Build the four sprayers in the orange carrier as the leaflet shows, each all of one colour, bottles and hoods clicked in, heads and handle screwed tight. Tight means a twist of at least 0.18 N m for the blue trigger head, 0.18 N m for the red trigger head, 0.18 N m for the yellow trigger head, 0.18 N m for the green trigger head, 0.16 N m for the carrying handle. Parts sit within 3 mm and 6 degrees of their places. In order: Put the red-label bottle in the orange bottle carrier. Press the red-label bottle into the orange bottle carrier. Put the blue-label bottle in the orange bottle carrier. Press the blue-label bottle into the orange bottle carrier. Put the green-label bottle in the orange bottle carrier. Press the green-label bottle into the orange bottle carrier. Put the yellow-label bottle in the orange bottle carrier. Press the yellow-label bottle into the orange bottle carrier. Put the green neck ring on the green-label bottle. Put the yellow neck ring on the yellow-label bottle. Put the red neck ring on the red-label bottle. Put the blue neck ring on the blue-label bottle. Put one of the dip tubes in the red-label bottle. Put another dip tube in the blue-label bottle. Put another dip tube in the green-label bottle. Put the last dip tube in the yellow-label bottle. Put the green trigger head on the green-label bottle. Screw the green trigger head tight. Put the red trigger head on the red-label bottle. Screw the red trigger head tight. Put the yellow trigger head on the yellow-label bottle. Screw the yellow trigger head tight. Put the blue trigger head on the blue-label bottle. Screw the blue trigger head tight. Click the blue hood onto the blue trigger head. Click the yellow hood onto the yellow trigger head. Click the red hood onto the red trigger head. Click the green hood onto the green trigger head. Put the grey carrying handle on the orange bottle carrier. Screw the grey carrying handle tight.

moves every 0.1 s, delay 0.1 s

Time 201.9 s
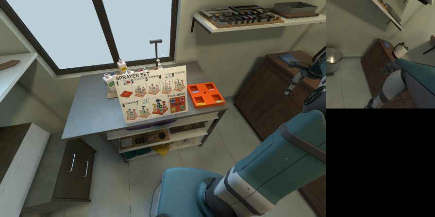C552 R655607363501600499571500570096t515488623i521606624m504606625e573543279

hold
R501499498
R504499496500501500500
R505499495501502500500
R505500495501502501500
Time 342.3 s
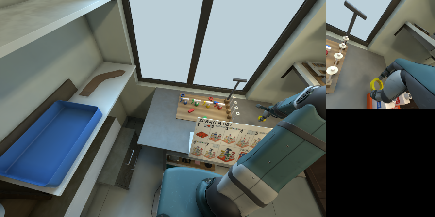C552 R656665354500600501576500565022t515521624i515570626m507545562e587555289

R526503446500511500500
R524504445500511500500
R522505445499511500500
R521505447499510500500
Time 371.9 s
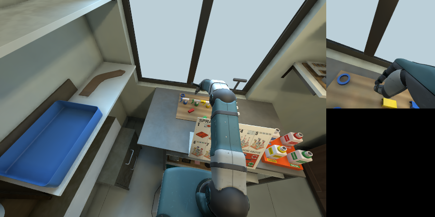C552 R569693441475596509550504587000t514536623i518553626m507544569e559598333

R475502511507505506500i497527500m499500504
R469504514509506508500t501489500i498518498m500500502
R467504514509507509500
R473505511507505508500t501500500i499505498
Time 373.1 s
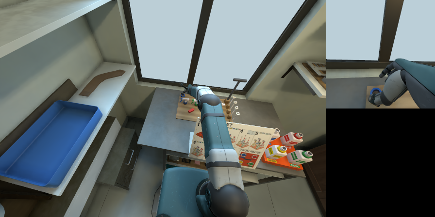C552 R545700452457584534562500578036t515512624i515581626m506544574e549609337

hold
R500509499
R500518499
R501523499
R501523499
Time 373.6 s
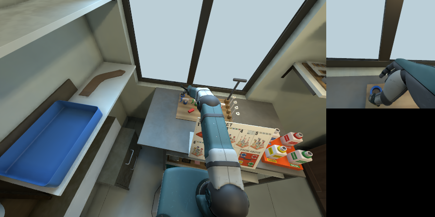C552 R545703452457584534562500578035t515513624i515580626m506544574e549612337

R501519500
R500513500
R500507500
hold
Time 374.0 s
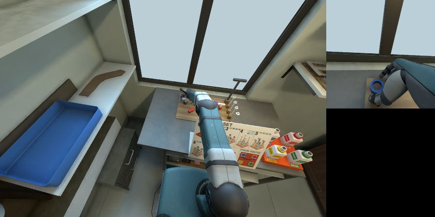C552 R545712452457584534562500578035t515513624i515580626m506544574e549619337

hold
Rt500505500i500495500
hold
Ri500495500
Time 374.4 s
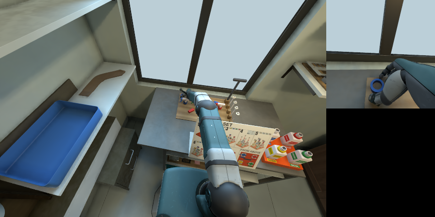C552 R545712452457584534562500578032t515515624i515578626m506544574e549619337

Rt500504500i500494500
Rt499504500i500494500
Rt500504500i500493499
Rt500504500i500493499
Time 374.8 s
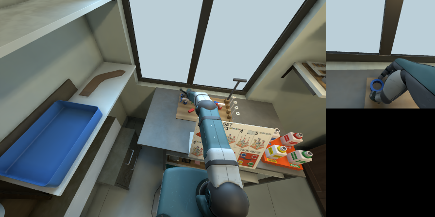C552 R545712452457584534562500578024t516519624i515572626m506544574e549619337

Rt499501500i500497500
Rt500506499i501494499m500500499
Rt500510498i501490498m500500497
Ri501491498
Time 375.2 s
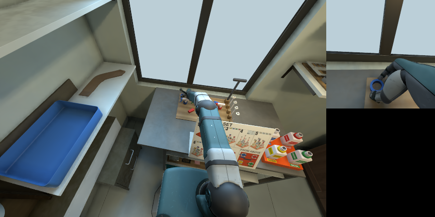C552 R545712452457584534562500578023t516519624i515570626m506544573e549619337

Rt499505499i500495499m500500497
Rt499503500m500500497
Rm500500497
Rt500505499m500500497
R501499499t500507499i501493499m500500497
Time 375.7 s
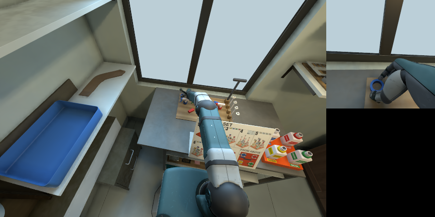C552 R545712452457584534562500578023t516519624i515569625m507544569e549619337

R503491497500501500500t500509498i502492498m500500497
R507480495t500505499i501495499m500501498
R516472487500503500500i500496499
R525470479500504500500m500500501
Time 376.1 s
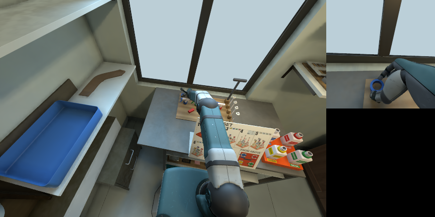C552 R546708451458584535563500578023t516519624i516569625m507544565e549614337

R532468474500505500500
R534467472499505500500t500506499i501494499
R535466471499506500500t500507499i501493498m500500499
R535466470499506500500t500508499i501492498
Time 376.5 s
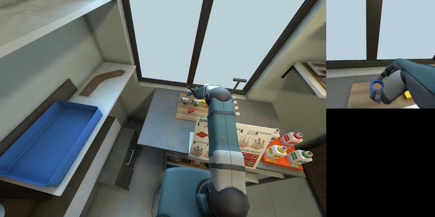C552 R559695441460583538568500573023t516519624i515570625m507544566e555594333

R535467470499506500500t500509499i501491498m500501498
R536467470500506500500t500510498i501490498m500501498
R538469469500507500500
R539471469499507500500
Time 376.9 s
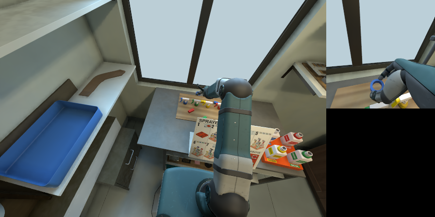C552 R574681428463583541574499567023t515520624i515569625m507545564e560577324

R540475468499508500500
R541478467499508500500
R542481465499509500500
R543485465500509500500
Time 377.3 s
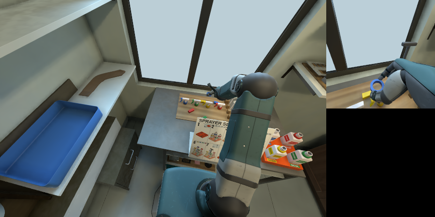C552 R590670415468583545581500558023t515520624i515569625m507545563e566565314

R542489465500509500500
R540493467499509500500
R532496474499507500500
R523498482500505500500t500508499i502492499
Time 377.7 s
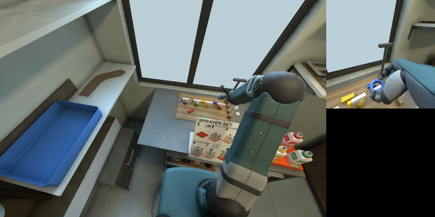C552 R607665401474583549588500547023t515520624i515569625m507545563e571558306

R517500487500504500500t500507499i502493499
R517500487500503500500t499504500i501496500
R525500480499505499500i500496499m500499502
R534501472499508500500
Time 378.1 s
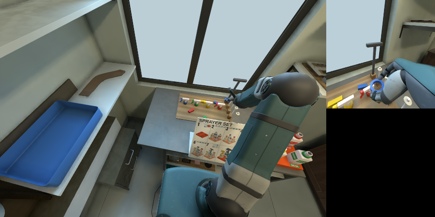C552 R615665394477583550591500541023t515519624i516569626m507545563e574557303

R540501466500510500500t500505499m500499503
R543501464500510500500
R544501463500510499500t501505499
R544502463500511500500
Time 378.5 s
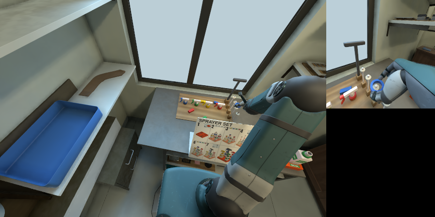C552 R631665381484584552596500529023t515519624i515570625m507544566e579555297

R545503463500511500500i501494499
R545503462499511500500i501495499
R545503462499510499500
R545503462500510499500
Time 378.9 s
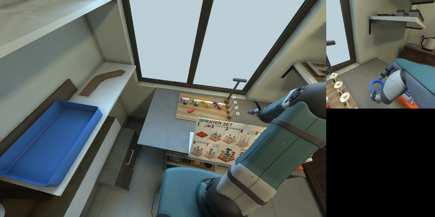C552 R649666366492584554599500514023t515519624i515570625m507544566e586556292

R545503462500511500500t500506499
R545503462500511500500t501507499i501494499m500500499
R543504463500510500500t500506499i500495499
R540505466500509499500i500494499
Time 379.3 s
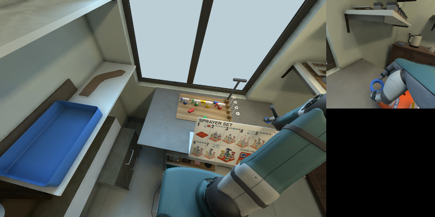C552 R668668351500584555600500499023t515519624i516569625m507544566e593558287

R530509474499506499500i500495499m500501499
R518511483499504500500t501504500i501496500
R509508492
Rm500499501
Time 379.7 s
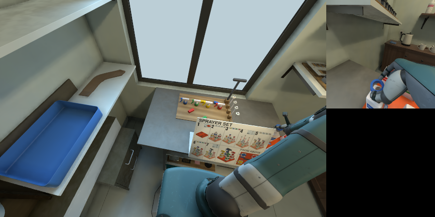C552 R680671341505584554599500490023t515520624i515570625m507545565e599562284

Ri500495499
hold
hold
R502503500497500504500
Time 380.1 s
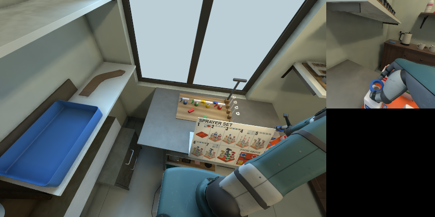C552 R681672340506584554599500489023t516519624i515569626m507544566e600562284

R503506502494499508500
R503508502495499507500
R501508500497500504500
R498505499499500501500
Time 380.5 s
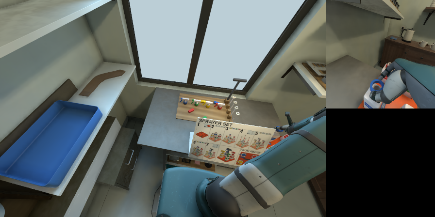C552 R682674341498587550599507490023t516519624i515569626m507544566e601564284

R497503498501500498500
R497504498504500493500
R498507499505500491500
R499513499504500494500t500505499m500500501
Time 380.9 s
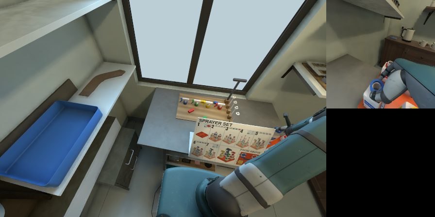C552 R681676340501586551599504490023t516519624i515569626m507544566e602564285

R499516500i501496499
R500511500
Rt499505499
hold
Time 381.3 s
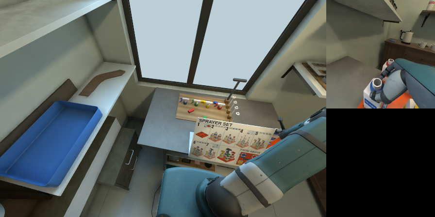C552 R681681340506584554600500490023t516519624i515570625m507544567e604568286

hold
Rt500503500i500497500
Rt500501500i500499500
Rt500499500i500501500
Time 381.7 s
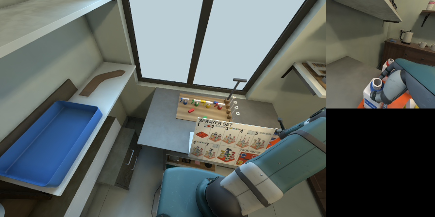C552 R681681340506584554600499490023t515519624i515570626m507544567e604568286

Rt500497500i500503500
Rt500495500i500505500
Rt500495500i500507500m500500503
Rt500499500m500500505
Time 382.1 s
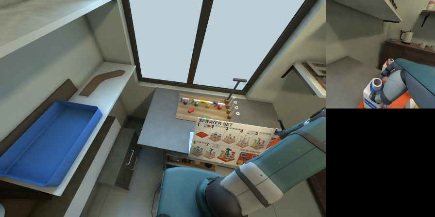C552 R681681340506584554600499490028t515516624i515573626m507544567e604568286

Rm500500506
hold
hold
R500490501
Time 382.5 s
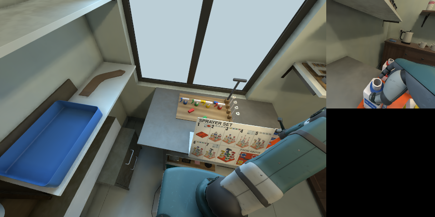C552 R681681340506584554600499490031t515515624i515578626m507544573e604568286

R499480502t500506500i500493500m500500501
R497480505499498500500t500502500i500498499
R495487509498496499500t500506500i500494499m500500499
R494492512497495499500i500495500m499500500
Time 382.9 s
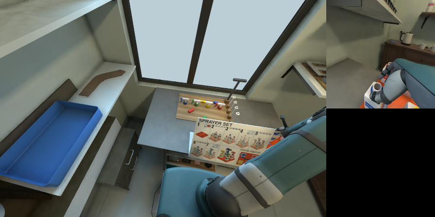C552 R681675341505584553600499491026t515518624i515574625m507544574e601564285

R492493515496494499500i500496500
R488491522495491499500t500504500i500496500m500500501
R484489531493488498500t500504500i500496500
R481488537492485498500t500504500i500496500
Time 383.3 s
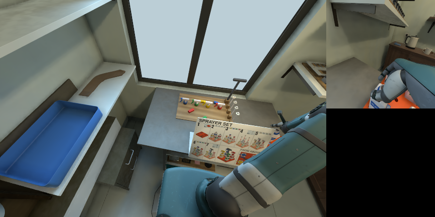C552 R677672347502587549600498501020t515523624i515570625m506543574e598562287

R479488540492484497500t500501500i500499500
R478489540492484497500t500505499i500495499m500500499
R478491540492484497500t500501500i500499500m499500500
R479493539493485497500t500504499i500495499m500500499
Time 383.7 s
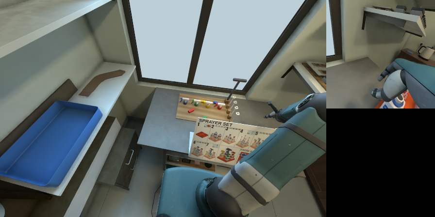C552 R669667362495592538597495524014t515526624i515566625m506543574e594562292

R481495535493486497500t499500500i499500500m500500501
R485497526495490498500t500504499i500496499m500500499
R489499518497493499500t500499501i500503501m500500501
R491499515498494499500
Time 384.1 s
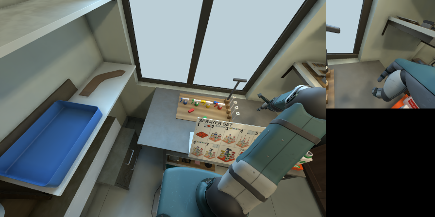C552 R661665376493596527590495543010t515529624i515564625m506543574e591563297

R490499518497493498500
R486500525496490497500t500499500
R481500533494487497500
R478500539493484496500
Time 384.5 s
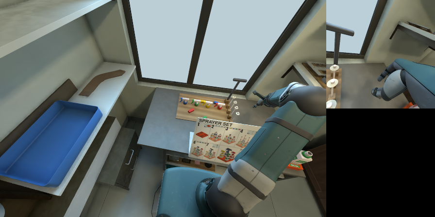C552 R657665383493597522585495553013t515528624i515566626m506543574e590565301

R477499541493484496500
R477500540493484496500
R476500540494484495500
R476501540494484495500
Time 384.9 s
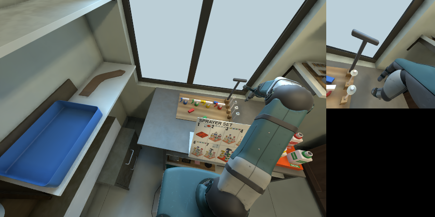C552 R648665399494599510570497571013t515527624i515566626m506543574e587572309

R478502537494485496500
R484506527496489497500
R489509517498493498500
R495506508
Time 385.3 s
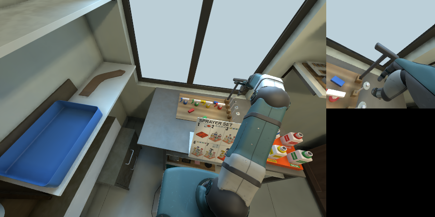C552 R640667413499600500554500584013t515527624i515566626m506543574e585581317

R498502503
hold
hold
R499511500
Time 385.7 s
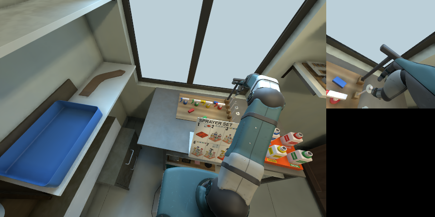C552 R639668415500600500551500586013t515527624i515566626m506543574e585583318

R499521500
R500523500
R500516501
R500509500
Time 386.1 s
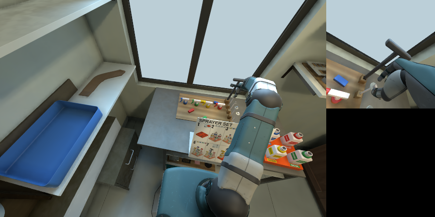C552 R638675415500600500551500586013t515527624i515566626m506543574e585586319

hold
hold
Rt500505500i500495500
hold
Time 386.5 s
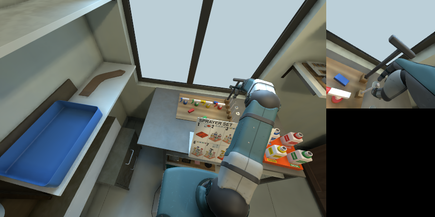C552 R638677415500600500551500586013t515528624i515566626m506543574e586587320

Rt500505500i500494500
Rt500504500i500494500
Rt500504500i501494500
Rt500504500i501493500
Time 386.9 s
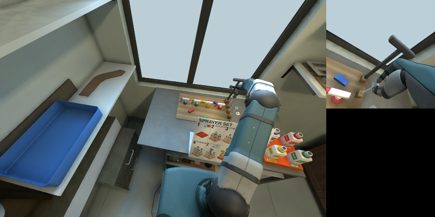C552 R638677415500600500551500586003t515533624i516559626m506543574e586587320

Rt500505500i501493500
Rt500501499i500497499
Rt500505498i501494497m500500499
Rt501510496i502492496m500500497
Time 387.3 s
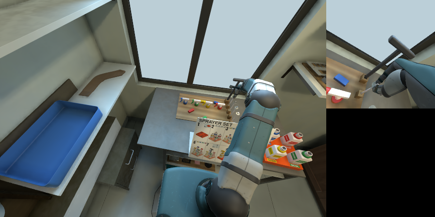C552 R638677416500600500551500586000t515534625i516554626m506543574e586587320

Rt501514496i501493497
Ri501492496m500500497
Rt501511497i501490496m500500497
Ri502488495m500500497
